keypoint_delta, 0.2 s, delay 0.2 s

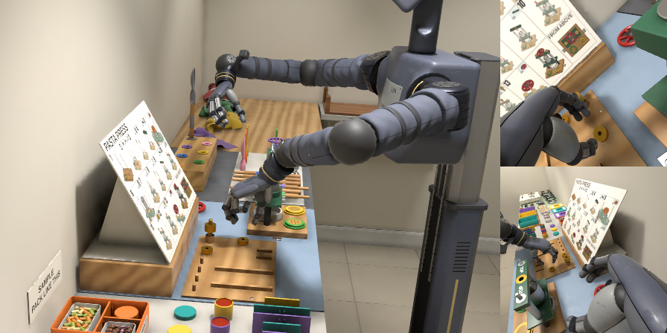R -23 464 1851, 49 73 -47, -70 0 -72, 62, tips 14 8 124, 24 85 125, 6 85 125, -10 40 66, -22 39 60. L 25 643 1528, 0 100 0, 98 0 -18, 36, tips 15 -23 124, 24 -73 125, 6 -75 125, -10 -41 65, -21 -39 59. Base. Camera 1521, 2 31 95, 100 -6 0

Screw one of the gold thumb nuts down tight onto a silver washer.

R500500500t500500500i500500500m500500500r500500500l500500500 L499514499506500498494499500t500505501i500498500m500499501r500501500l500500500 B500500500
